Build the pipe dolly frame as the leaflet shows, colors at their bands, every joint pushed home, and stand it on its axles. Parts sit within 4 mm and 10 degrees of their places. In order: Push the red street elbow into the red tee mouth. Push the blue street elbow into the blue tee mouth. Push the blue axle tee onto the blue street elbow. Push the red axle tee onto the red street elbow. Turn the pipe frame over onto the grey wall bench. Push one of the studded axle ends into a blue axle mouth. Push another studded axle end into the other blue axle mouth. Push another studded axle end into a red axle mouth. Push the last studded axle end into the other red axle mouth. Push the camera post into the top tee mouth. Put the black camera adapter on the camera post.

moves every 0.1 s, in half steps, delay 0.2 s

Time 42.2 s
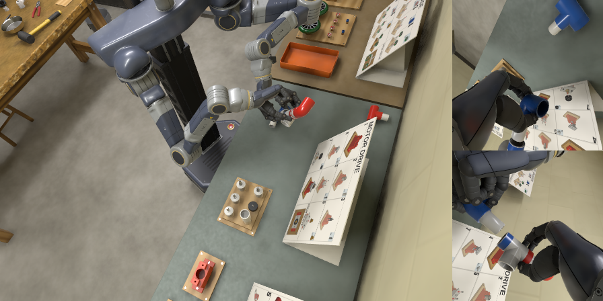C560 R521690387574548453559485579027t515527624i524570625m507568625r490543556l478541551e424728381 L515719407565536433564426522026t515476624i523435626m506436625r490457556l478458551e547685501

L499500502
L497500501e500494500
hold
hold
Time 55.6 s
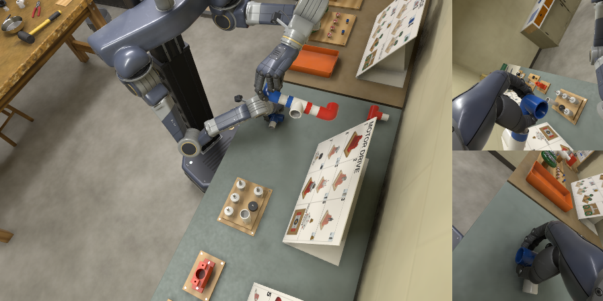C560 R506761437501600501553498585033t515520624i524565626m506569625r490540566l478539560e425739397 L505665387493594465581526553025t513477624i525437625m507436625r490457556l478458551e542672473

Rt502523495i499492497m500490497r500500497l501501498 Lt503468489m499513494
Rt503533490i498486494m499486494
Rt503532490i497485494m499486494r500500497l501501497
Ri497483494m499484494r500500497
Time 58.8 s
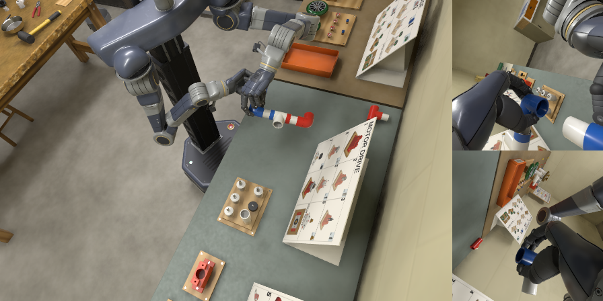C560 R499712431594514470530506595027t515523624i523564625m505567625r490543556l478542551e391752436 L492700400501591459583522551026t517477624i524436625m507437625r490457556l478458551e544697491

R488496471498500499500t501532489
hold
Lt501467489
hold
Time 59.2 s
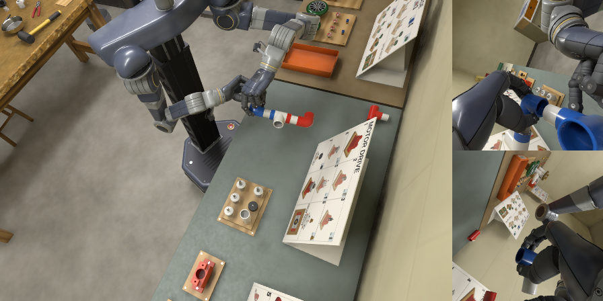C560 R496711424595510471529507596027t515523624i523564625m505567625r490543556l478542551e391752436 L492700400501591459583522551026t517477624i524436625m507437625r490457556l478458551e544697491

hold
hold
L496498499
R498502499 L496498499
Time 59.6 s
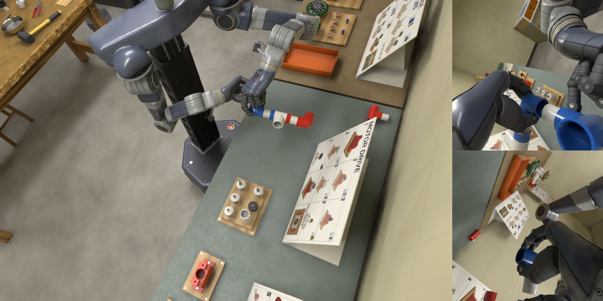C560 R496711424595510471529507596027t514523624i523564625m505567625r490543556l478542551e391752437 L492700400501591459583522551026t516477624i524436625m507437625r490457556l478458551e544697491

L498498499
hold
hold
R492496498502502501500
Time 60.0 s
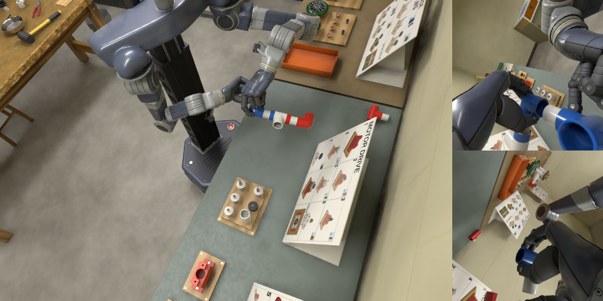C560 R497711424595510471529507595027t514523624i523564625m505567625r490543556l478542551e391752437 L492700399501591459583522551026t516477624i524436625m507437625r490457556l478458551e544697490

R490494493504502499500
R492496491
R495496490
R495496490
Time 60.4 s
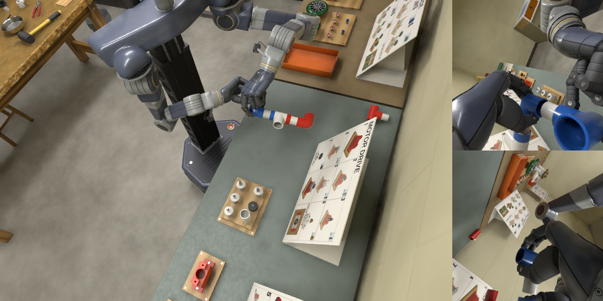C560 R495710423595511470530505595027t514523624i523564625m505567625r490543556l478542551e391752438 L492700399501591459583522551026t516477624i524436625m507437625r490457556l478458551e544697490

R495496490
R493496489
R493496489
R496498494
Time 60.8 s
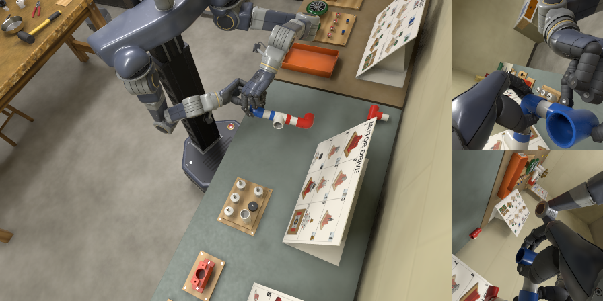C560 R495710420595511470530505595027t514523624i523564625m505567625r490543556l478542551e391752435 L492700399501591459583522551026t516477624i524436625m507436625r490457556l478458551e544697490

hold
hold
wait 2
R496498494
R495496490500502500500
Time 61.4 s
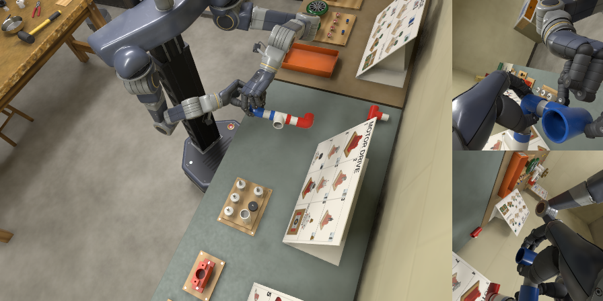C560 R495710419595511470530505595027t514523624i523564625m505567625r490543556l478542551e391753434 L492700399501591459583522551026t516477624i524436625m507436625r490457556l478458551e544697490

R495496488
R495496490 Lt500467489
R495498490
R495496490
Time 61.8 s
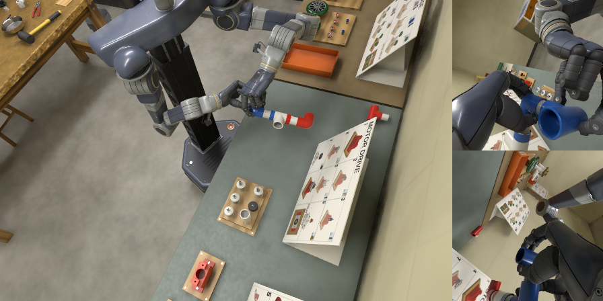C560 R494709417595511470530505595027t514523624i523564625m505567625r490543556l478542551e391753431 L492700399501591459583522551025t516476624i524436625m507436625r490457556l478458551e544697490

R495496490501502498500
hold
hold
R497498497
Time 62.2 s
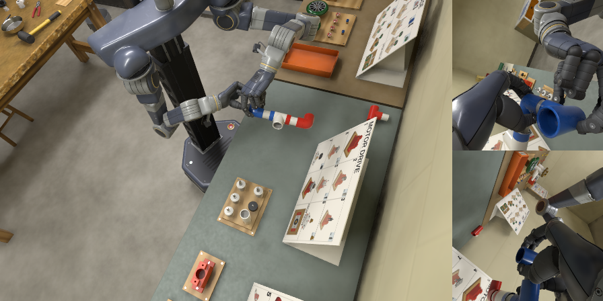C560 R494709416595511470530505595027t514524624i523565625m506568625r490543556l478542551e391753431 L492699399501591459583522551025t515475624i524435626m507435625r490457556l478458551e544697490

hold
hold
R499498504
R501500509
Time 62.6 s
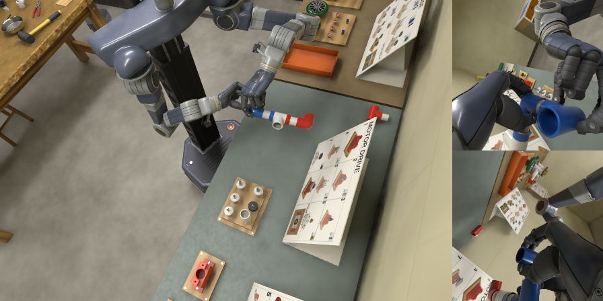C560 R494709416595511470530505595027t514524624i523565625m506568625r490543556l478542551e391753431 L492699399501591459583522551025t515475624i524435626m507435625r490457556l478458551e544697490

R500502513
R500502513
hold
hold
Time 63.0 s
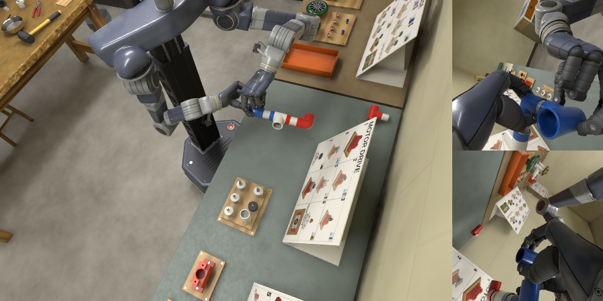C560 R494709417594510469531505595027t514523624i523564625m505567625r490543556l478542551e391752434 L492700400501591459583522551026t516476625i524436626m507436625r490457556l478458551e544697490

hold
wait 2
Re505500504
Re510500514
Re517498526
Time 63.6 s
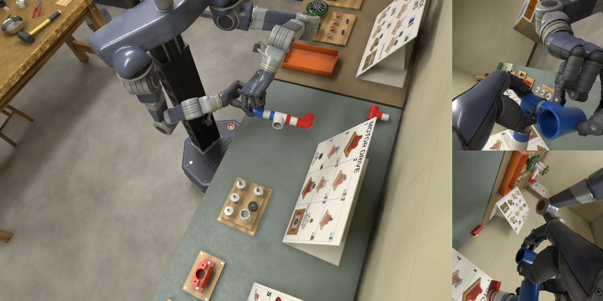C560 R494709418594510469531505595027t514523624i523564625m505567625r490543556l478542551e392753435 L492700400501591459583522551026t516476625i524436626m507436625r490457556l478458551e544697490

Re524494541
Re535490555
Re544484565
Re548478568
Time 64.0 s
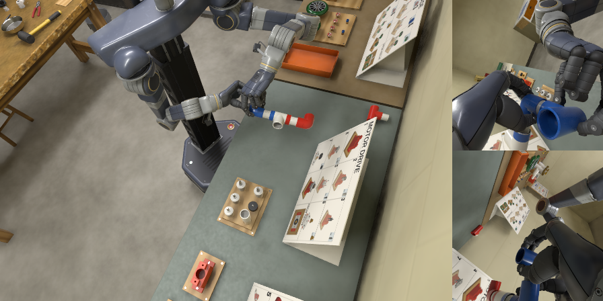C560 R494709418594510468531504595027t514523624i523564625m505566625r490543556l478542551e397751444 L492700400501591459583521551026t516476625i524436626m507436625r490457556l478458551e544697490

Re550472567
Re553466565
Re554462561
Re549462551
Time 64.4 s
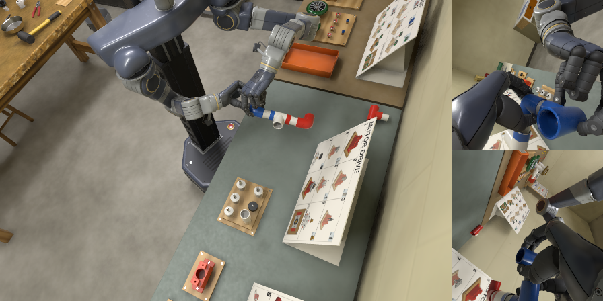C560 R494709418594510469531504595027t514523624i523563625m505566625r490543556l478542551e408746459 L492700400502591459583521551026t516476625i524436626m507436625r490457556l478458551e544697490

hold
hold
hold
hold
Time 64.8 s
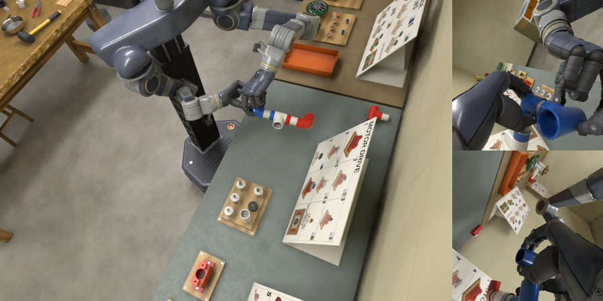C560 R495709418594510469531505595027t514523624i523563625m505566625r490543556l478542551e414741465 L492700400501591459583522551026t516476625i524436626m507436625r490457556l478458551e544697490

hold
Re510492507
Re524478523
Re536466533
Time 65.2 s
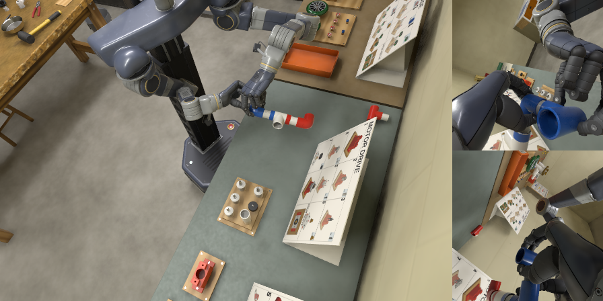C560 R494709418594510469531505595027t514523624i523563625m505566625r490543556l478542551e415740466 L492700400501591459583521551026t516476625i524436626m507436625r490457556l478458551e544697490

Re540460534
Re540456532
Re534460526
hold
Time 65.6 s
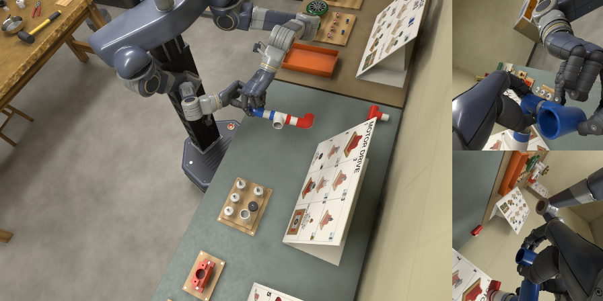C560 R494709418594510469531505595027t514523624i523563625m505567625r490543556l478542551e422732473 L492700400501591459583522551026t516476625i524436626m507436625r490457556l478458551e544697490

hold
hold
hold
Rt501525493i498488496m500489496
Rt500509498i499496499m500496499
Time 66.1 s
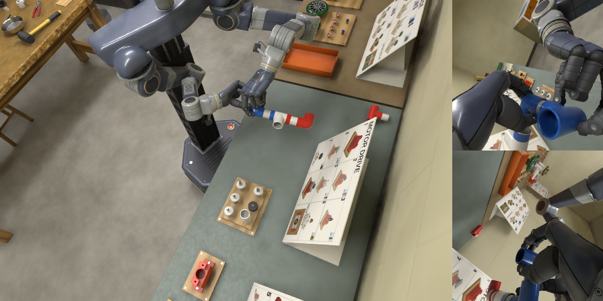C560 R494709418594510469531505595029t514522624i523564625m505567625r490543556l478542551e425730475 L492700400501591459583522551026t516476625i524436626m507436625r490457556l478458551e544697490

Rt500499500i500501500m500501500
Rt500499500i501502500m500502500
Rt500498500i500504500m500504500
Rt500498500i500505500m500505500
Rt501492499i500514500m500512500r500500503l500498504
Rt501486499i500518500m500515500r500499503l500499503
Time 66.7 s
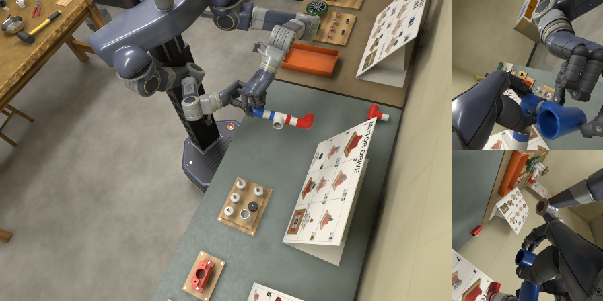C560 R495709418594511469531505595037t514517625i523568625m505571625r490543556l478542551e424730475 L492700400501591459583522551026t515476625i524436626m507436625r490457556l478458551e544697490

Rt501489500m501511500r500498507l501498505
R496498501500500500500t500497500r500499504l501499503
Ri501502500
Rt500503500m500501500r500500502l500500502
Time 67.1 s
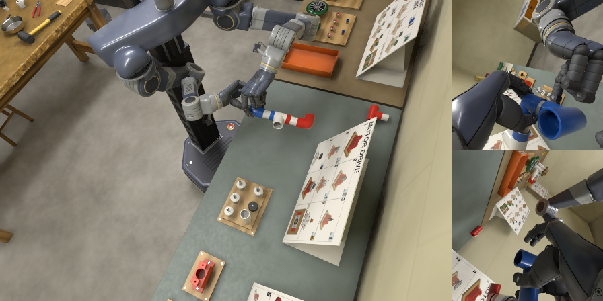C560 R494709419595511469531505595065t515505624i523585625m506585625r490541562l478539556e424730475 L492700399501591459583522551026t515476625i524436626m507436625r490457556l478458551e544697490

R498500499 Lt502468488m498514494
Rr500500502
Rr500500502l501500502
hold
R493500502
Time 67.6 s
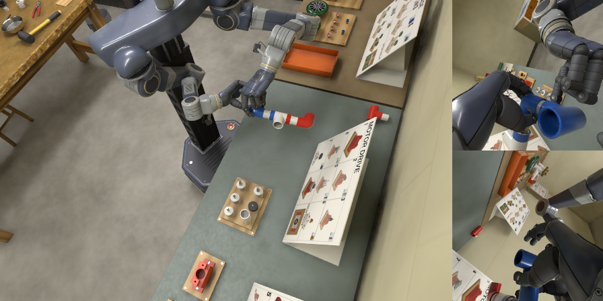C560 R495709418595511469531505595063t515508624i524586625m506586625r490541564l478539558e424730475 L492700399501591459583522551025t515476624i524436626m506436625r490457556l478458551e544697490

R477500507e481510500
R460498508r500499501e460524493
R439500489499500502500e455548463
R428504464499500504500e462564429
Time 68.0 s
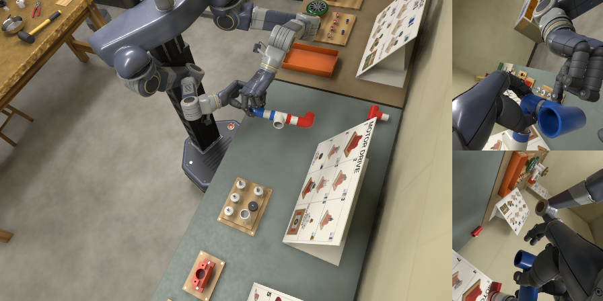C560 R492710419594511469531505595063t515508624i524586625m506586625r490541565l479539559e420732475 L492700399501591459583522551025t515476624i524436626m506436625r490457556l478458551e544697490

R436506444498500508500e483564404
R451504432497502510500e494558387
R461506433497502510500e469554381
R473504453e448540406 L497500503501502498500
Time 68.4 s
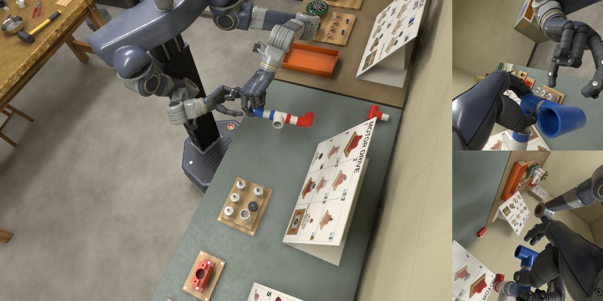C560 R478710410594514469531507595063t515508624i524586625m506586625r490540566l479539559e415745455 L492700399501591459583522551025t515476624i524436626m506436625r490457556l478458551e544697490

R483502474499500504500e444524438 L496500505499502496500
R487506483501500504500e407518436 L498502506500502494500
R488506484e362510414 L500502506500502494500
R491498482497500501500e378498410 L499502504499502496500
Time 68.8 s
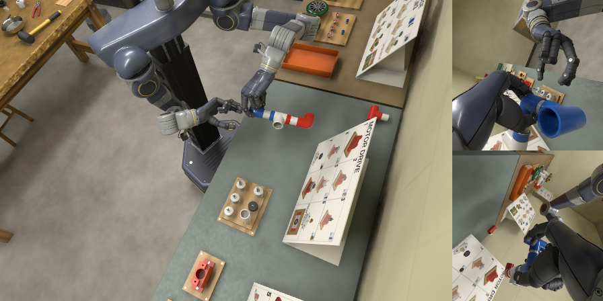C560 R473712401593519468531510595063t515508624i524586625m506586625r490540566l479539559e399752437 L492700400502591459584521550025t515476624i524436626m506436625r490457556l478458551e544697491

R492496479497502501500e432492436 L497502503499502496500
R492498479e470492463 L501504504499502496500
R491500482499500502500e483494476 L502504507499502496500
R490500484497500503500e488494477 L500502506499502496500
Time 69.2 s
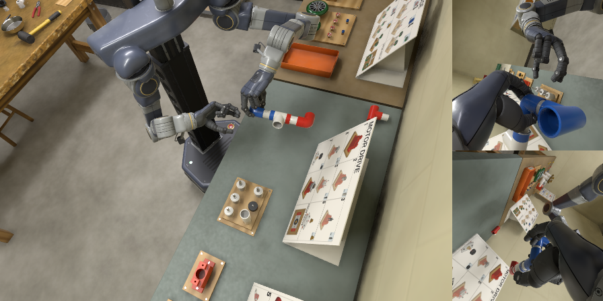C560 R471712396592521467531511595063t515508624i524586625m506586625r490540566l479539559e381751422 L492701400505591459585518549025t515476624i524436626m506436625r490457556l478458551e544697491

R491500482 L498502506497502495500
R492500480499500502500 L498504506498504493500
R483500455498502508500 L501512511497510482500
R474498418495502515500 L504524520496518467500t501469489m500513495
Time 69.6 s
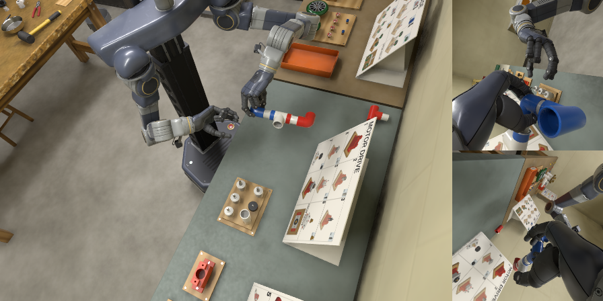C560 R470712392592522467531512594063t515508624i524586625m506586625r490540566l479539559e378750417 L493702401507590457587516547025t515476624i524436626m506436625r490457556l478458551e544697492

R493478416496502518500 L504532527492526453500
R530448445496504520500 L504536527490530446500e506480513
R564432491494504519500 L507538530491532444500e507478517
R581430536493502517500 L509538532491532443500e506480514
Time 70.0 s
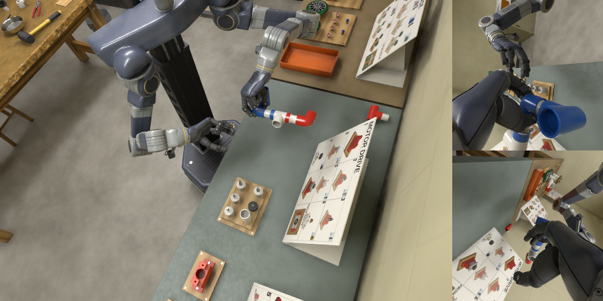C560 R468710376588532465530518594063t515508624i524586625m506586625r490540566l479539559e369735388 L494708405523584451594493533025t515476624i524436626m506436626r490457556l478458551e545695494

R585432563493502517500 L508538534492530447500e505486518
R585436569495504515500 L509538532493528451500e505490523
R580444564496504511500 L508532528494522460500
R575452555497502510500e601408459 L507528523495516471500
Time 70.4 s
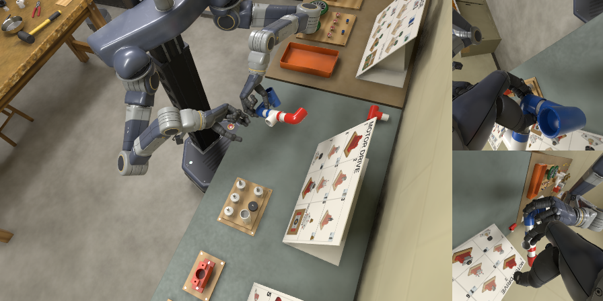C560 R485695384582543462528526592063t515508624i524586625m506586625r490540566l479539559e387710362 L497717411542566438589456513025t515476624i524436626m506436626r490457556l478458551e546692499

R562472535 L503518516497510482500
R547496511497500501500
R526506498
hold
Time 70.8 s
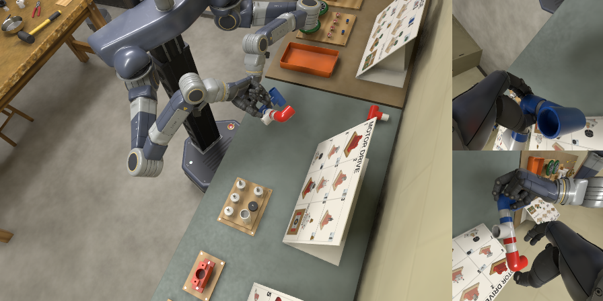C560 R501687393578548460528530591063t515508624i524586625m506586625r490540566l479539559e404696356 L499722415547556431580440505025t515476624i524436626m506436626r490457556l478458551e546692502

R498500499
hold
hold
hold
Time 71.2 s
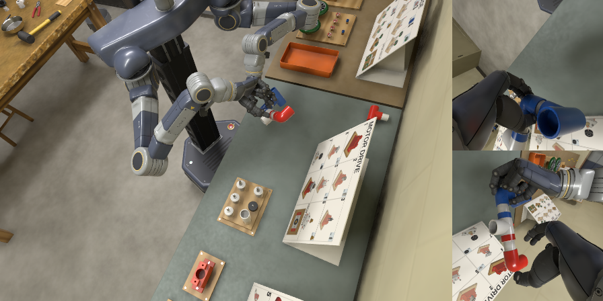C560 R503688393579547460528530591063t515508624i524586625m506586625r490540566l479539559e405696357 L499722414547556432580440505025t515476624i524436626m506436626r490457556l478458551e546691501

R520510492496502499500
R542520482495504496500
R544522481
R533520483
R516510490498500499500
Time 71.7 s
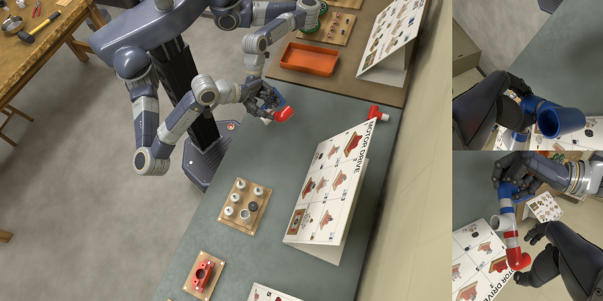C560 R509691390579545458530532590063t515508624i524586625m506586625r490540566l479539559e408698358 L499722414547556432580440505025t515476624i524436626m506436626r490457556l478458551e546691501

R503502499 L497498503498500499500
hold
L497498501
hold
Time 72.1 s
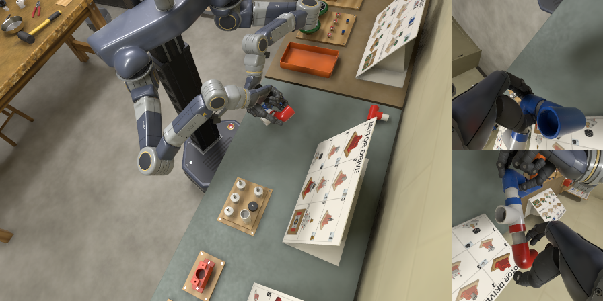C560 R513693388579545457530532590063t515508624i524586625m506586625r490540566l479539559e409699358 L499722415547556431580440505025t515476624i524436626m506436626r490457556l478458551e546692502

hold
hold
R497496501
hold
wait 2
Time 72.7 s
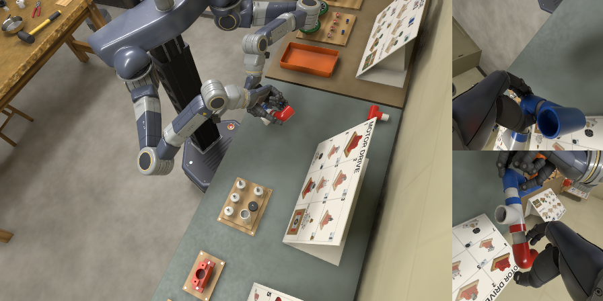C560 R513692388579545457530532590063t515508624i524586625m506586625r490540566l479539559e409698358 L499722414547556431580440505025t515476624i524436626m506436626r490457556l478458551e546692502

Rt500506500i500495500m500495500
Lm500514493
Rt500505500i500495500m500495500
Rt500504500i500495500m500495500
Rt500504500i500495500m500495500
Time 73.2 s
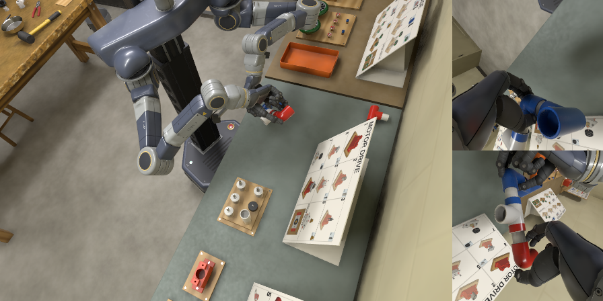C560 R513692388579545457530532590052t515513624i524581625m506581625r490540566l479539559e409698358 L499722414547556431580440505025t515476624i524436626m506436625r490457556l478458551e546692502

Rt500504500i500495500m500495500
Rt500504500i500495500m500495500
Ri500495500m500501500
Rt500499500i500495500
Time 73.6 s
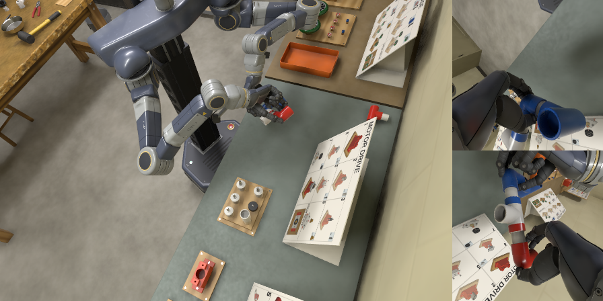C560 R513692388579545457530532590043t515517624i524574625m506576625r490540566l479539559e409698358 L499722414547556431580440505025t514476624i524436626m506436625r490457556l478458551e546692502

Ri500495500m500501500
Rt500501500i500499500m500499500
Rt501514498i499495499m500493499r500501498l500500499
Rt502526494i498490497m500488497r500500497l500500497
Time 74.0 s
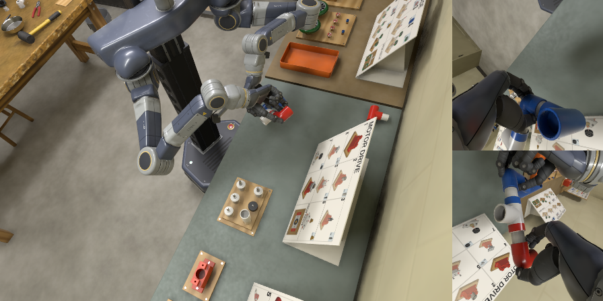C560 R513692388579545457530532590041t515517624i524569625m506577625r490540566l479539559e409698358 L499722414546556431580440505025t514476624i524436626m506436625r490457556l478458551e546692502

Rt503533490i498485495m499484494r500500497
Rt503530491i499487496m499484495r500500497l501500497
Rt504531491i499487497m499482495r500500497
Rm499483495r500500497l501501498
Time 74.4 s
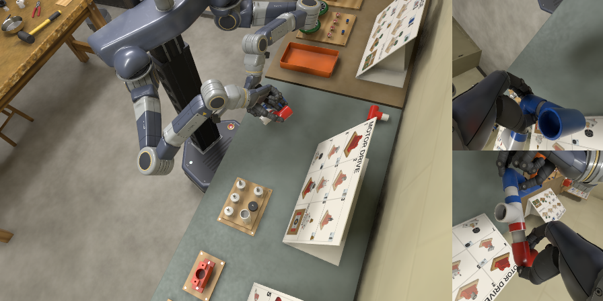C560 R513692388579545457530533590034t514522624i523566624m507575625r490540562l479539556e409698358 L499722415546556431580440505025t514476624i524436626m506436625r490457556l478458551e546692502

Rt504531490r500500497l500501498
Rl500500498 Lt503469489i497520492m499514494
Ri499487496r500501497l500500498 L497498501500500500500t503473492i497517494m499512496
Lt501488497i499507498m500505498
Lt500501500i500499500m501500500
